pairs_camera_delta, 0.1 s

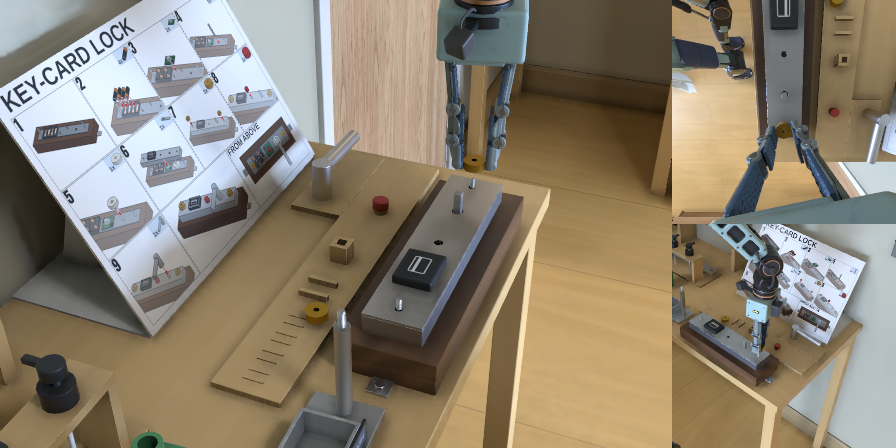R 164 -88 1097, 3 83 56, -99 -7 15, 26. Base. Camera 668, -3 -83 -56

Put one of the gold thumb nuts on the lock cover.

position x=+0 y=+5 z=+4 rotation rx=+0.6 ry=-0.1 rz=-0.1 grip=-9
